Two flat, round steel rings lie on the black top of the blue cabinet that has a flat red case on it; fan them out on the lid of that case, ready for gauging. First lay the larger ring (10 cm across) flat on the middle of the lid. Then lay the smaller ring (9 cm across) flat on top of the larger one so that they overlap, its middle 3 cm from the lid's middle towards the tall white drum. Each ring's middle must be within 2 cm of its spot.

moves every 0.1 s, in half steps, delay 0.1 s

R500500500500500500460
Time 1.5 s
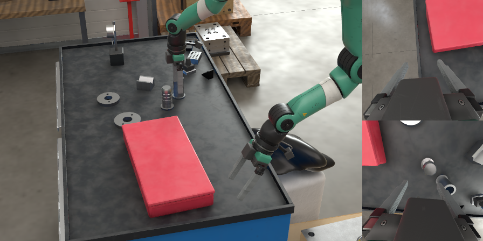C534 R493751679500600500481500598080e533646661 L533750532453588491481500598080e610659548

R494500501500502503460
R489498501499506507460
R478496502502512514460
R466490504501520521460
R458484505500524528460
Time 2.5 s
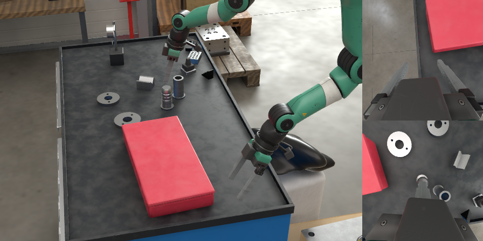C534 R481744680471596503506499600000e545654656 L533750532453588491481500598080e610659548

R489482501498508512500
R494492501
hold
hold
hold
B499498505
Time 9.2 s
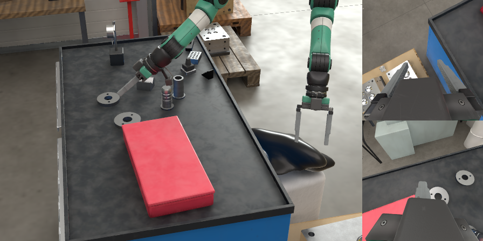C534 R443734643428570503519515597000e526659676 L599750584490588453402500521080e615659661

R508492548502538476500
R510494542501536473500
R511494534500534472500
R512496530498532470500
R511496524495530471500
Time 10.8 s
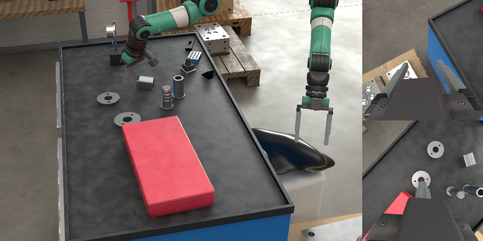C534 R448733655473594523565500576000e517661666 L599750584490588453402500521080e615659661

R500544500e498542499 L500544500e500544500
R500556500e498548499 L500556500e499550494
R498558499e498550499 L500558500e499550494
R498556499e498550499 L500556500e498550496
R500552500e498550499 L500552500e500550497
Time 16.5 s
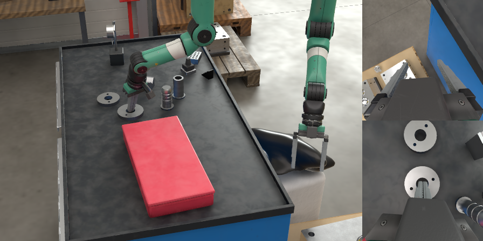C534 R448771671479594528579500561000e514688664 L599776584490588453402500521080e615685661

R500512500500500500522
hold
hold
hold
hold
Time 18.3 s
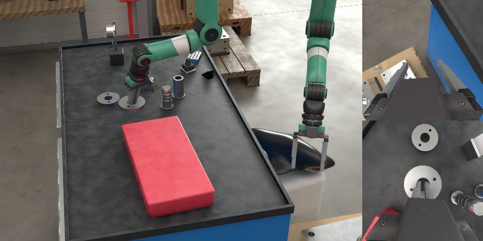C534 R452758662476594525571500570010e522687667 L599776584490588453402500520080e615685661

R542450390500458500500
R546466386499456502500
R547478381499456502500
R548488380500456500500
R548492380500456500500
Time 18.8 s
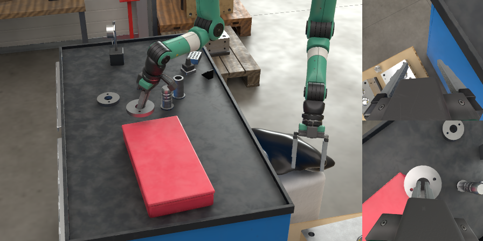C534 R462750637468593516544500590010e520687672 L599776584490588453402500521080e615685661

R548494380498456499500
R551496379498456499500
R550496378498456499500
R551496379500454500500
R551498379500454500500
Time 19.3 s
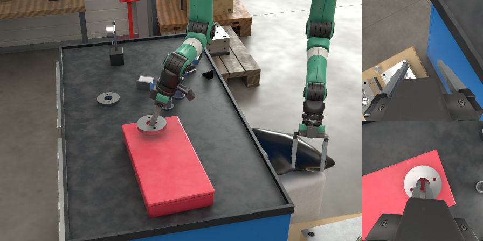C534 R473750610465594504511499599010e513688663 L599776584490588453402500520080e615685661

R550500381498456499500
R545502393497462500500
R539504411497468500500
R529506436500476500500
R518506458500484500500
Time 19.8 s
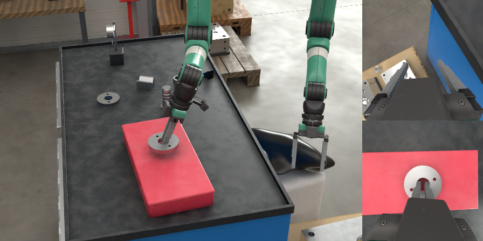C534 R482752589465594495484500599010e512687652 L599776584490588453402500521080e615685661

R508502478
hold
R501496496
hold
hold
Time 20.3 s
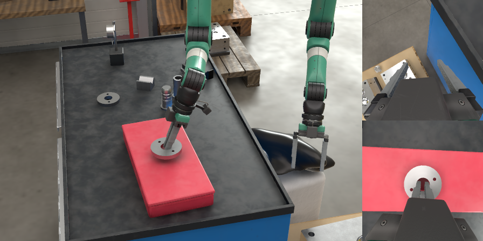C534 R484753585465594493479500598010e512686648 L599776584490588453402500521080e615685661

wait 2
R496502499
R492508501
R490518500
R493522499
R496520499
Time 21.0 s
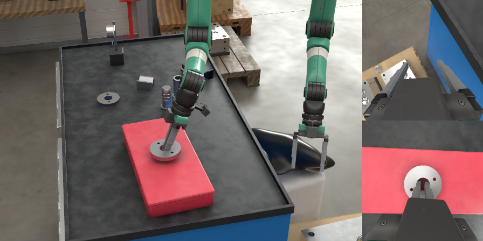C534 R483755585466594493479500598010e511686648 L599776584490588453402500521080e615685661

R498512499
hold
hold
hold
hold
R500500500500500500495
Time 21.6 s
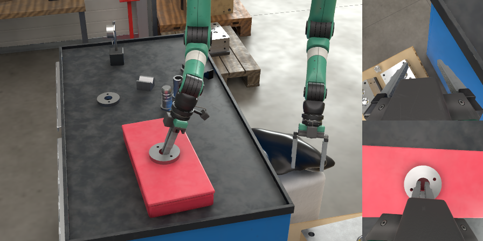C534 R482758585465594493479500598010e511686647 L598776584490588453402500521080e615685661

R500500500500500500495
R502502501500500500495
hold
R500498500
R500488500
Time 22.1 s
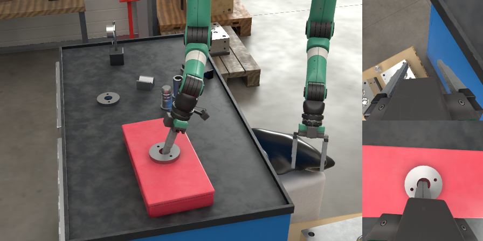C534 R482758585465594493479500598000e511686647 L599776584490588453402500521080e615686661

R497476503
R492464517500504500500
R480460535500512500500
R464468564500524500500
R451482589500534500500
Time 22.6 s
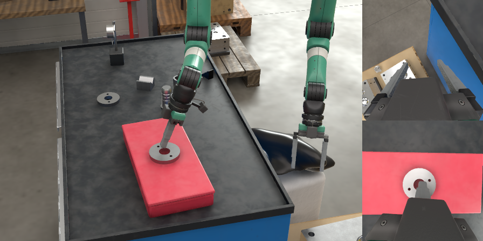C534 R479751590465594495486500599000e511687652 L599776584490588453402500521080e615686661

R443494606500540500500
R439498610502540501500
R438500612502540501500
R440500613502542501500
R440500613500542503500
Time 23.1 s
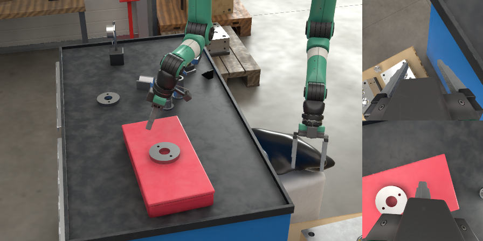C534 R466750615466594506517500598000e514688665 L598776584490588453402500521080e615686661

R440500613500542503500
R440500613502542501500
R438500612502542501500
R438500612502540501500
R440500613502540501500
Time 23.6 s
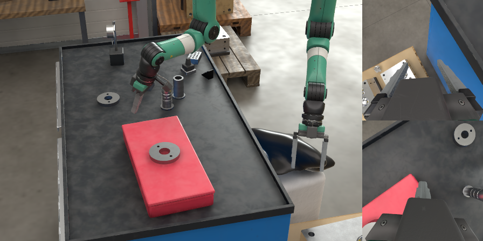C534 R452750641470594516548501587000e518687668 L598776584490588453402500521080e615686661

R440502613502542501500
R438502612503542503500
R439504610503542503500
R441506612502540501500
R441510612502540501500
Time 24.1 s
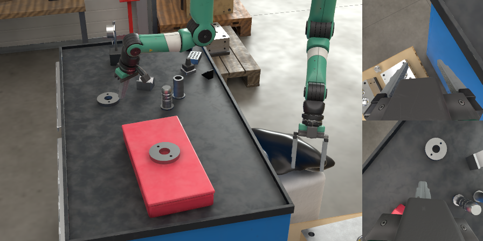C534 R439751667476594525574501567000e512688664 L599776584490588453402500521080e615685661

R441516612502540501500
R442524607502540501500
R446532598502536501500
R457542579503530500500
R469544555503522500500
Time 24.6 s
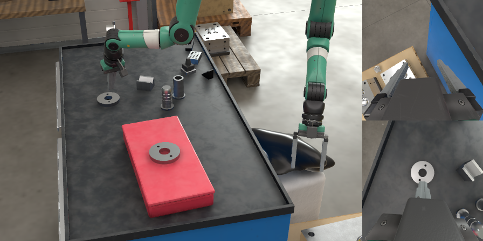C534 R427757690485594532590500543000e495685665 L598776584490588453402500521080e615685661

R483538530
R492526514
R496514505
R497506500
hold
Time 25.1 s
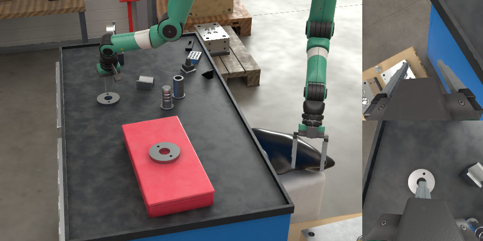C534 R425763694487593533593500538000e489684667 L599776584490588453402500521080e615685661

hold
R500508500
R497516500
R497526500
R497532500
R499532502
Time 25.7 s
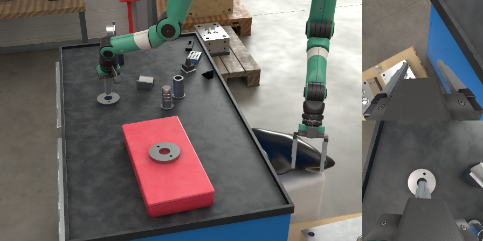C534 R424766694487593533593500538000e486683667 L598776584490588453402500521080e615685661

R499530502
R500524500
R500520500
R501516498
R500512500499500502522
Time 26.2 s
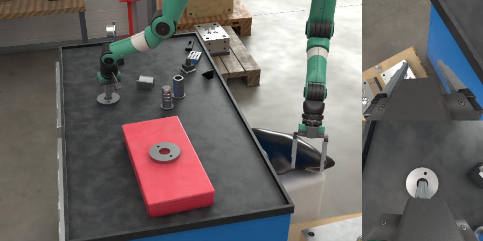C534 R424772695486593533592500538000e482681668 L599776584490588453402500521080e615685661

hold
R500502500
hold
hold
hold
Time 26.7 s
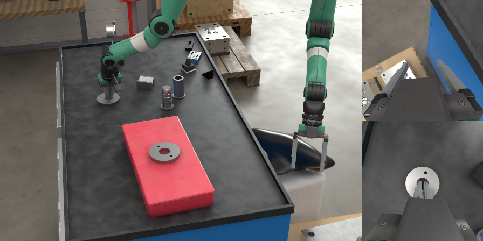C534 R424773694486593533593501538005e482681668 L599776584490588453402500521080e615685661

hold
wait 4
R500488500
R501472498
R502444491501498498500
R506420479500492500500
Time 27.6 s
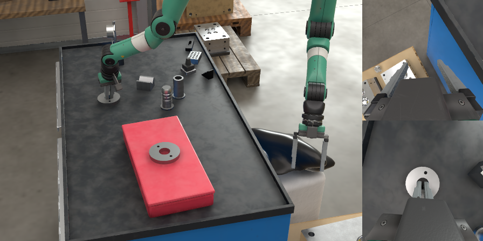C534 R425771694486594532593501538007e486682667 L599776584490588453402500521080e615686661

R520410457500484500500
R533412434502474501500
R543426414503468500500
R549442401502462501500
R553458393500460500500
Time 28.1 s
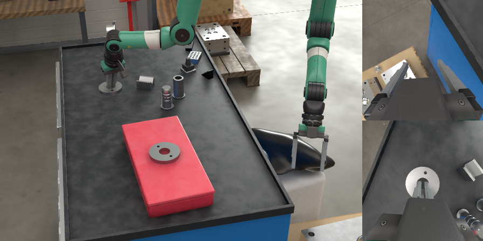C534 R431752681481593530585500553007e504687663 L599776584490588453402500520080e615685661

R556470389500458500500
R556478386501458498500
R557486384500458500500
R557492384500456500500
R559496383500456500500
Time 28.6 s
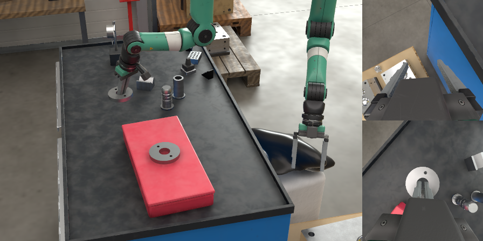C534 R444747655472593523563500578007e516687665 L599776584490588453402500520080e615685661

R559498383500456500500
R560498381500456500500
R560498381498456499500
R560498381498456499500
R560498381498458499500
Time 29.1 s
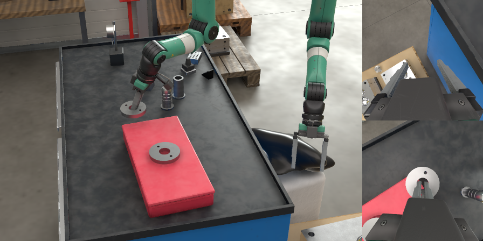C534 R456747631466593514536499593007e516687667 L599776584490588453402500520080e615685661

R560498381500458500500
R561500380500456500500
R559502383498458499500
R554504395498462499500
R545506413498468499500
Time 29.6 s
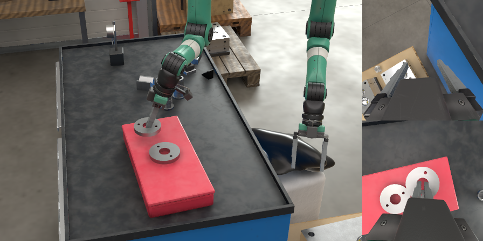C534 R470747605464593502503499600007e512687659 L599776584490588453402500520080e615685661

R533506437500476500500
R520506459500486500500
R511502480
R505500491498498499500
hold
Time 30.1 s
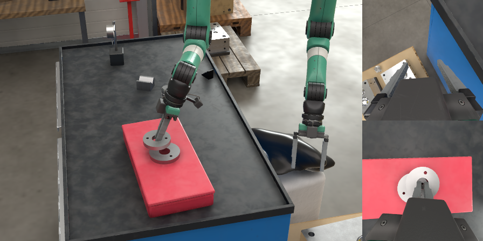C534 R477749591465593496486499599007e511687652 L599776584490588453402500521080e615685661

hold
hold
hold
R498504499
R498510499
R498518499
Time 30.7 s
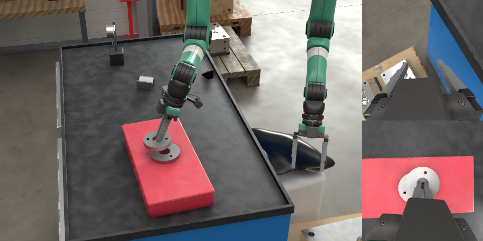C534 R477750591465594496486499599007e511687652 L599776584490588453402500521080e615685661

R498522499
R500520497
R501512498
R501504498
hold
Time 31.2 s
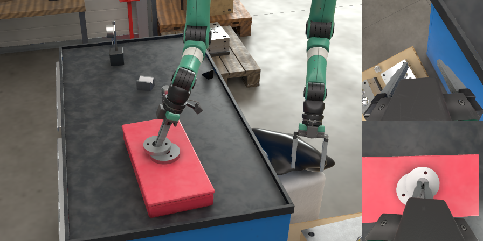C534 R476754590465594496486500599007e511686651 L599776584490588453402500521080e615685661

hold
hold
R502502501502498501495
hold
hold
hold
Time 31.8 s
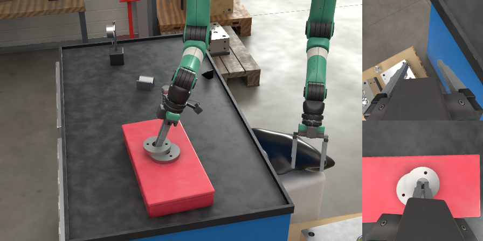C534 R476754590464593494485500599001e511686652 L598776584490588453402500521080e615685661

hold
R500492500
R500484500
R500466500500498500500
R501450498500494503540
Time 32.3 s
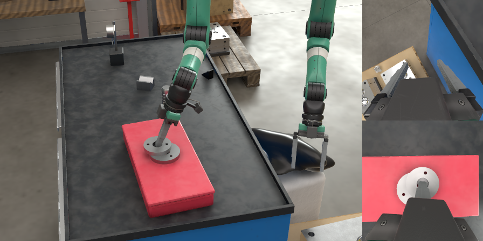C534 R477752590464593495485499599000e511687652 L599776584490588453402500521080e615686661

R511436493499484504540
R525432484498474509540
R550442473499468507540
R571458462499464504540
R578476458499466502540
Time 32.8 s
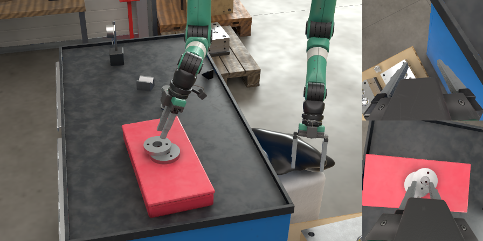C534 R483739587462592488469499595047e513687653 L599776584490588453402500521080e615686661

R571490462500472500500
R554498474500480500500
R535500482500486500500
R518500491
R508500496
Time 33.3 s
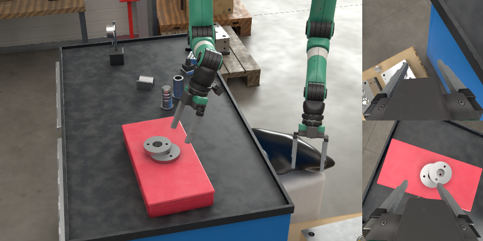C534 R496737580464591481452499588080e514686651 L599776584490588453402500521080e615685661

hold
hold
hold
hold
hold
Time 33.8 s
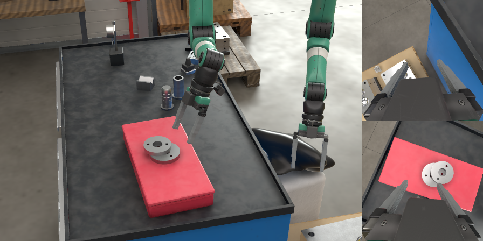C534 R496737580464591481452499587080e514686651 L599776584490588453402500521080e615685661

hold
hold
hold
hold
hold
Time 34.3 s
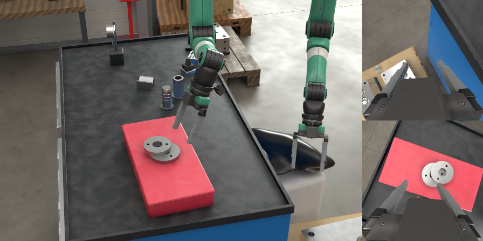C534 R496737580464591481452499587080e514686651 L599776584490588453402500521080e615685661

done
